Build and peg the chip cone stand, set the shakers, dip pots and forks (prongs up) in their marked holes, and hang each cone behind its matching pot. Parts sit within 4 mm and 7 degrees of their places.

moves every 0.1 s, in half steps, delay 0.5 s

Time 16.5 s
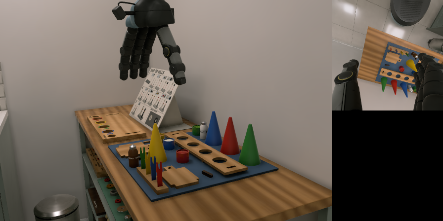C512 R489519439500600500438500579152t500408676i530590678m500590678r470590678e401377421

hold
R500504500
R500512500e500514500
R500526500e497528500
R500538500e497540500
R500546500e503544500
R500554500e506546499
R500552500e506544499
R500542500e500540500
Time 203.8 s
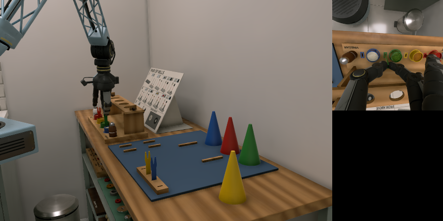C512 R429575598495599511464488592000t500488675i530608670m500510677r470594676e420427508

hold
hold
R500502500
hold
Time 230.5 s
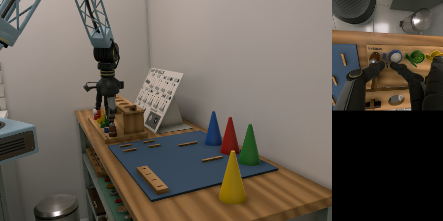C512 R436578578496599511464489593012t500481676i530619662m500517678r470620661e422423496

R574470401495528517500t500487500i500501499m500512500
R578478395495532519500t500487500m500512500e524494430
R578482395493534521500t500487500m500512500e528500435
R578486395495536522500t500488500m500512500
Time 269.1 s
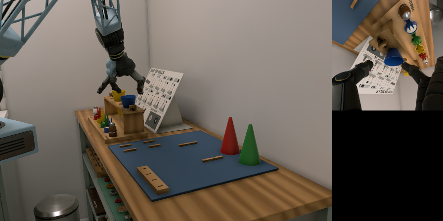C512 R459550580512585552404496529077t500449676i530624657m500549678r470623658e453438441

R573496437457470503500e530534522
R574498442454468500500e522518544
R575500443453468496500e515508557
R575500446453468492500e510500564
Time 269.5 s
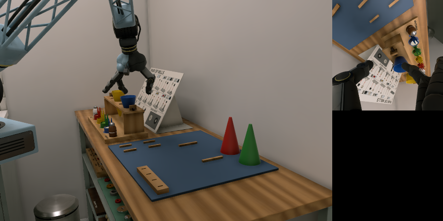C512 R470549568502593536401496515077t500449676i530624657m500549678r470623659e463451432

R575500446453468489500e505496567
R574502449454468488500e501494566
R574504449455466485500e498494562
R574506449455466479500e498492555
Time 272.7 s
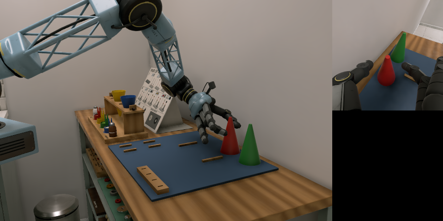C512 R552583520567553447438500421077t500449676i530624657m500549678r470623659e480476467

R497510500r500502498
hold
Rr500503497
R499506498505500493500t500502500m500498500r500502498
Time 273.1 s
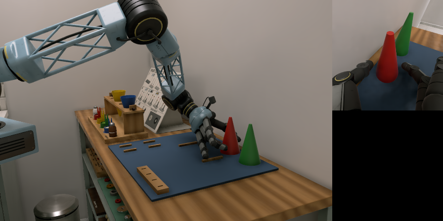C512 R552593520566553447438499421077t500449676i530624657m500549678r470624658e482483469

Rt500505500m500495500
Rt500509500m500491500
Rt500511500m500489500
Rt500512500m500488500
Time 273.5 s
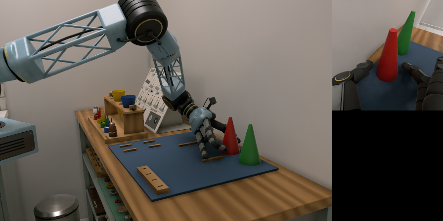C512 R552594520566553447439497421077t500449676i530624657m500549678r470623658e482484470

Rt500512500m500488500
Rt500504500m500499500
Rt500503499i500499501m500493498r500500499
Rt500507498i500495504m500485496r500496503
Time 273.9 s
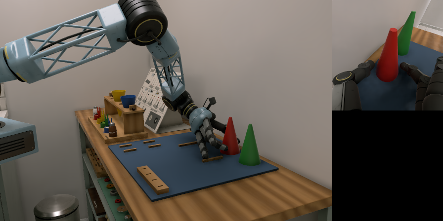C512 R552594520566553447439496421063t500455676i530624657m500541678r470623658e482484470

Rt500510497i500493506m500480494r500492506
R500502497t500511497i500493506m500481495r500490508
R502488499508500494500t500513497i500492506m500481496r500490508
R500476500508500491500i500492506m500482496r500490508
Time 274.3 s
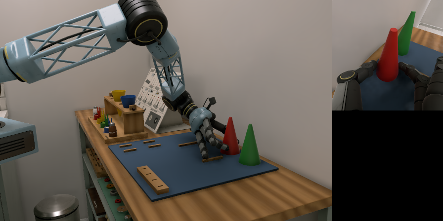C512 R552594520566553447439497421055t500460676i530624657m500539679r470623658e482484470

R492478506507504492500i500492506r500492506e496490495
R481490515503510495500i500492505e500504510
R473498521503514498500e501512524
R466500524504518502500e501512527
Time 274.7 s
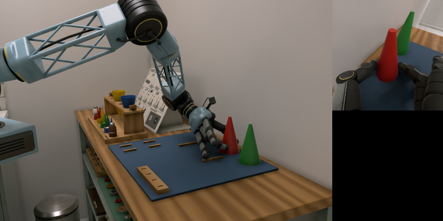C512 R551593520565554446438497422053t500460676i530617664m500536677r470617664e482483470

R463496524517520515500i500495502r500499500e502504496
R464492526534520530500i500494503e505496455
R465490520548520541500i500494503r500498501e507494415
R466490519557520547500i500494503r500494503e508502394
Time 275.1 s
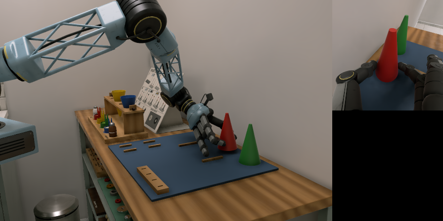C512 R548590522563553444433501426053t500460676i530606671m500536678r470609670e482483472

R471490515562518546500e507514377
R473488511563516544500e506528368
R478492507568514544500i500497501r500495503e500536365
R482496504568512541500r500495503e498558362
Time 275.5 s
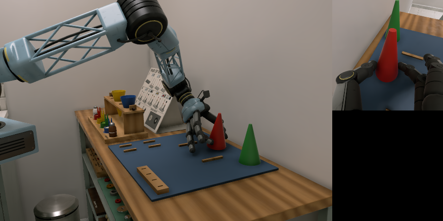C512 R539590528543575449422502437053t500460676i530600674m500536678r470607670e483483464

R492500499565506538500e497588364
R501506492560502534500
R506510488558500531500
R507514489555498528500e488632410
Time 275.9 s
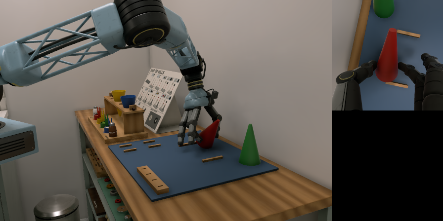C512 R532589532510599486414501448053t500460676i530596676m500536678r470601674e484487438

R507516489552498528500e487638432
R505524491548500526500e482634448
R502528493543500522500e483624465
R502522496526500513500
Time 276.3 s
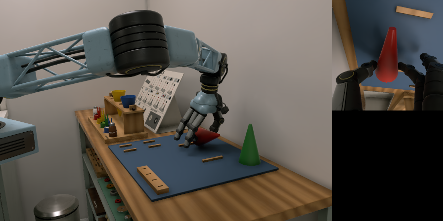C512 R531589533487596524412501452053t500460676i530594677m500536678r470597676e483501419

R502514499509500505500
hold
hold
R495508504489500486500t500509498i500498501m500486497r500500499
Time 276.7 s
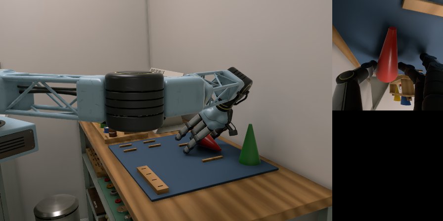C512 R531592532470577556413501451053t500460676i530594677m500536678r470597676e480528403

R495508507474500477500t500503499i500499500m500495499r500500499
R493506508462500471500t500499500i500501500m500501500r500501500e513424523
R496504508455500469500i500501500r500501500
R497500510450500468500t500499500m500501500
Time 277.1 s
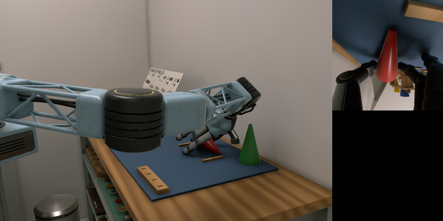C512 R532593532465572560413498451053t500460676i530597675m500536678r470597676e479537403

R493496511446500467500i500499500m500501500
R493494511444500468500t500497500i500499500m500503500e511384604
R495494509444500468500t500493500i500509495m500507500r500509495e506402617
R496496511442500469500t500493500i500516491m500508500r500516490e503416630
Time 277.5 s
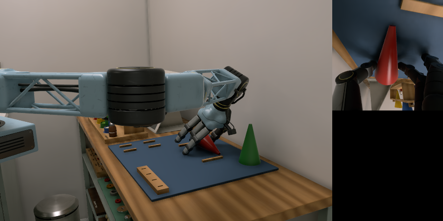C512 R531594532478589540412500452055t500459676i530598675m500538678r470598675e482521408

R494496512441500467500i500516490r500520487e501432640
R494500512444500468500i500515490r500516489
R494500512446502471500i500512491r500512491
R496498508455502475500i500509493r500508494
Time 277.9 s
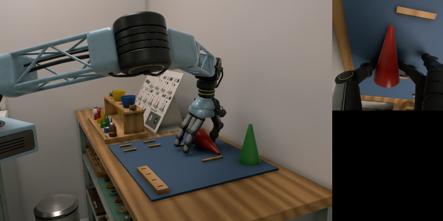C512 R530595533497600507412501452058t500458675i530597675m500539678r470597676e484502423

R498500507467500480500i500506495e494500586
R500498503481500489500r500502498
Rr500501499
Rr500503497
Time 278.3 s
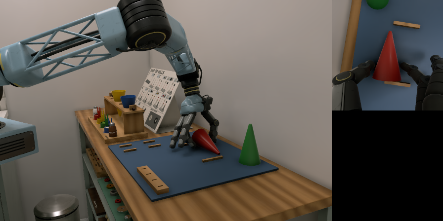C512 R530595534521590463413501451071t500452675i530618662m500546678r470620661e484486457

hold
Rt500502500m500498500r500502498
Rt500506500m500495500r500502498
Rt500509500m500491500
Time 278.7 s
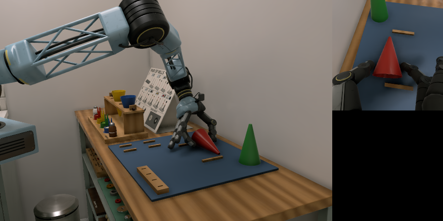C512 R530594535529581450413501451071t500452675i530624657m500546678r470622659e483486469

Rt500511500m500489500r500503497
Rt500512500m500489500
Rt500507500m500493500
Rt500502500i500499501m500493499r500502498
Rt500506498i500493506m500486496r500499501
